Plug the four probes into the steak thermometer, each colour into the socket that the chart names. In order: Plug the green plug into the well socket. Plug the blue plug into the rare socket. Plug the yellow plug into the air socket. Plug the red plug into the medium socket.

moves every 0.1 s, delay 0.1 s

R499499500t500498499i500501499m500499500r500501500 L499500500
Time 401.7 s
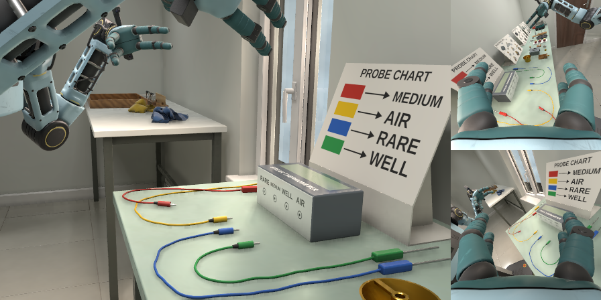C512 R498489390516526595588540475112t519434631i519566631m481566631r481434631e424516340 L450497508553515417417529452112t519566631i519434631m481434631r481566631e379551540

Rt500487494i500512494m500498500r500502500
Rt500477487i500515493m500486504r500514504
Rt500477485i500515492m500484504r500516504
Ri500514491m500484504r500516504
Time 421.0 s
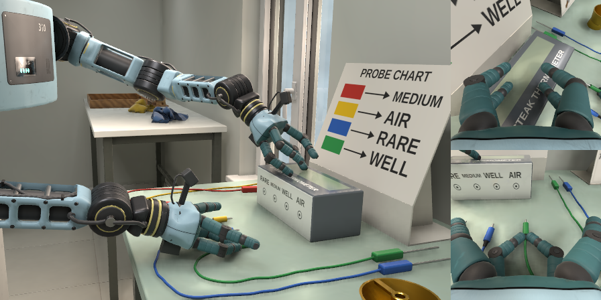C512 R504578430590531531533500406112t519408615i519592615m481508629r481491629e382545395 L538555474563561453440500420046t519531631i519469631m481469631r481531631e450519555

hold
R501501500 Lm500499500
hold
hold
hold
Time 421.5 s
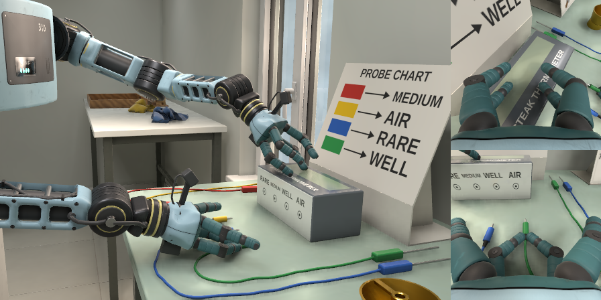C512 R504578430590531531533500406112t519408615i519592615m481508629r481491629e382545395 L538555474563561453440500420046t519531631i519469631m481469631r481531632e450519555

R501493502
R501485505 Lm500499500
R503477513500500499500 Lr500508500
R506475523501500498500
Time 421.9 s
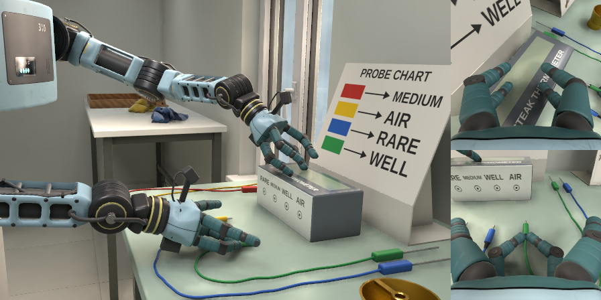C512 R504576430590531531533500406112t519408615i519592615m481508629r481492629e382545395 L538555474563561452440500420046t519531631i519469631m481469631r481531632e450519555

R510478533501499497500 Lm500499500
R513484539501499497500
R515491540501499497500 Lm500499500
R516498537501499497500
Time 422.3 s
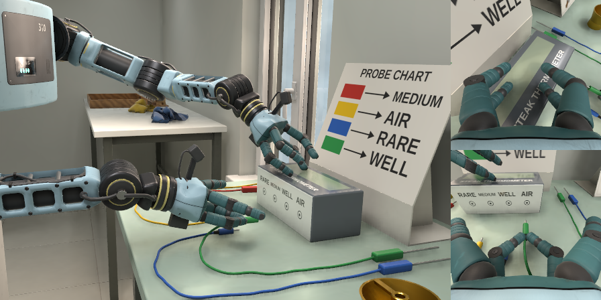C512 R507568440590528532534500406112t519408615i519592615m481508629r481492629e384551403 L538555474563561453440500420046t519531631i519469631m481469631r481531631e450519555

R517502531
R516505525 Lm500498500
R515505517500500499500
R512505512
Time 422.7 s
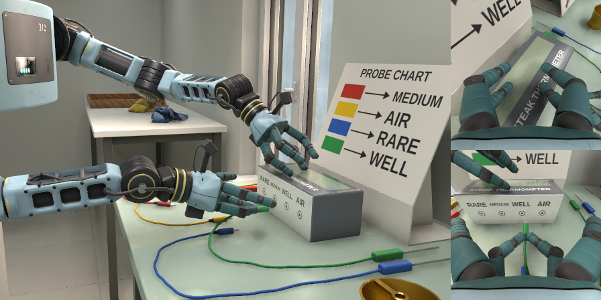C512 R513568451591526533534500406112t519408615i519592615m481508629r481492629e389555413 L538555474563561453440500420046t519531631i519469631m481469631r481531631e450519555

R508503506
R504502503
Lm500498501
hold
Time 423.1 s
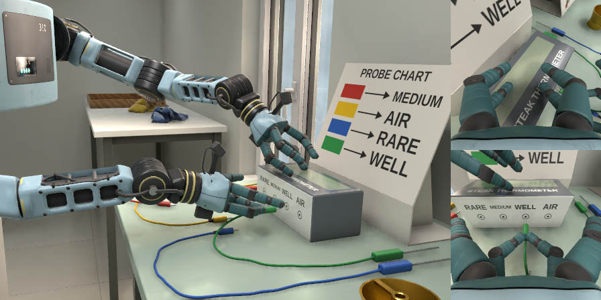C512 R516570454591525533534500406112t519408615i519592615m481505628r481494628e392555416 L538555474563561452440500420046t519531631i519469631m481469630r481531631e450519555

hold
Rm500494498r500506498
Rm500511503r500489503
Rm500511503r500489503 Lm500497501r500508502
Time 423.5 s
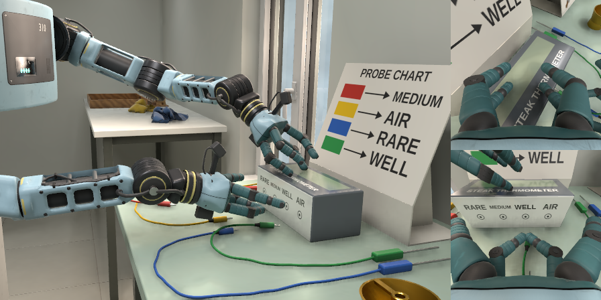C512 R516570454591525533534500406112t519408615i519592615m481506628r481494628e393555416 L538555474563561453440500420046t519531631i519469631m481469631r481531631e450519555

hold
hold
hold
Lr500508501
hold
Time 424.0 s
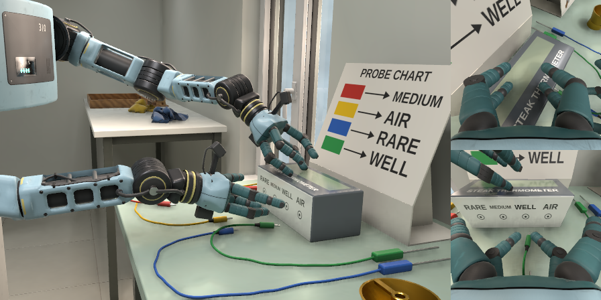C512 R516570454591525533534500406112t519408615i519592615m481516631r481483631e393555416 L538555474563561452440500420046t519531631i519469631m481469631r481531631e450519555

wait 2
R499495501500502501500
R498492499500506502500
R501498499499510503500
R504508499499513504500
R505515500499512504500
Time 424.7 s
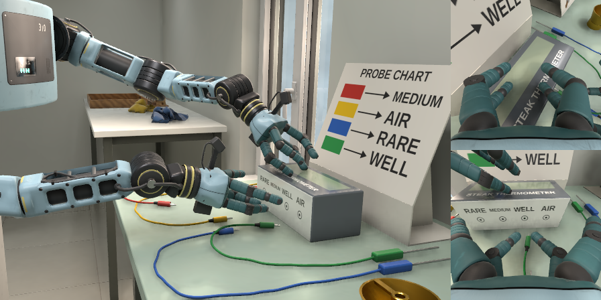C512 R516568454592527528529500404112t519408615i519592615m481516631r481483631e391557422 L538555474563561452440500420046t519531631i519469631m481469631r481531631e450519555

R504516501499509503500 Lm500497500r500509500
R502511501
hold
hold
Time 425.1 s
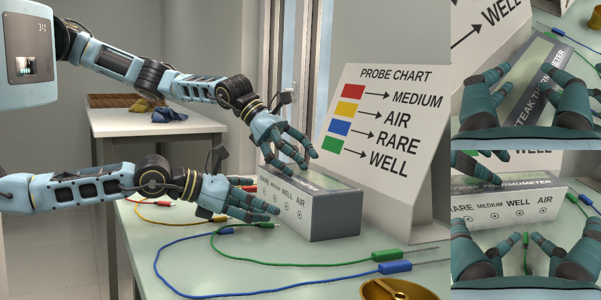C512 R518573454594530518519500402112t519408615i519592615m481516631r481483631e391559434 L538555475563561453440500420046t519531631i519469631m481469631r481531631e450519555

Lm500496501
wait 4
Lm500495501r500508501
hold
hold
R501505500
R501510500500499500500
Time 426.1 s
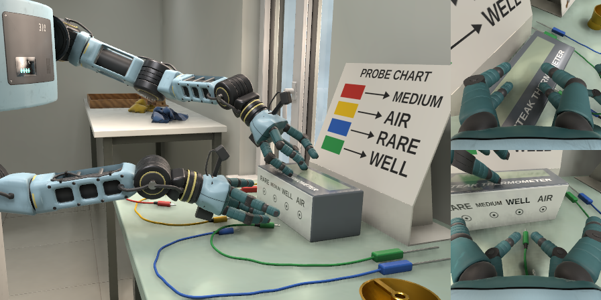C512 R518573454594531517518500402112t519408615i519592615m481516631r481483631e390560435 L538555474563561453440500420046t519531631i519469631m481469631r481531631e450519555

R500512500
R500512500500499501500
R500509500
R500506500 Lm500495501
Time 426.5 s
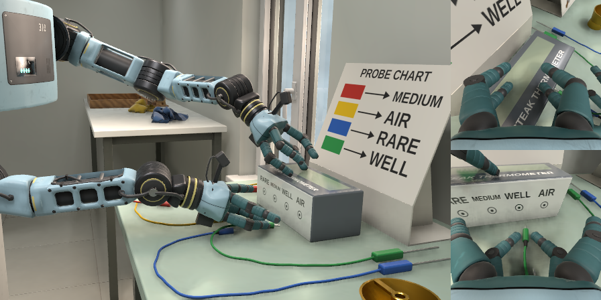C512 R518577454594531518519500402112t519408615i519592615m481516631r481483631e391559434 L538555474563561453440500420046t519531631i519469631m481469631r481531631e450519555

hold
Lr500509502
hold
Rm500501500r500500501
Lm500495501
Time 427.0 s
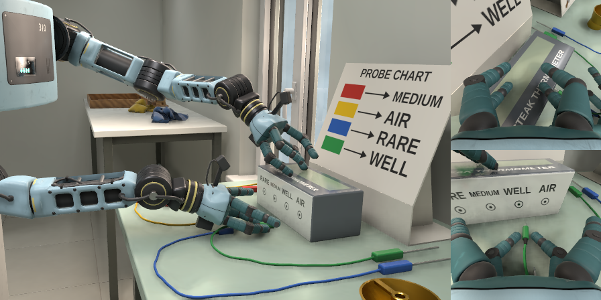C512 R518578454593531518519500402112t519408615i519592615m481516631r481483631e391559433 L538555474563561453440500420046t519531631i519469631m481469631r481531631e450519555

Lr500509501
Rm500501501r500499501
Rr500499500
Rm500499500r500498500
Rr500498499
Lm500495500r500510500
Rm500496499r500501499
R500500500m500486495r500514495
hold
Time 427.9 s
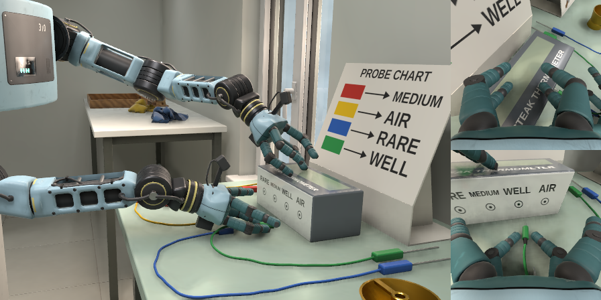C512 R518578454593531518519500402112t519408615i519592615m481516631r481483631e391559433 L538555474563561453440500420046t519531631i519469631m481469631r481531631e450519555

hold
Rm500491496 Lm500494501
hold
hold
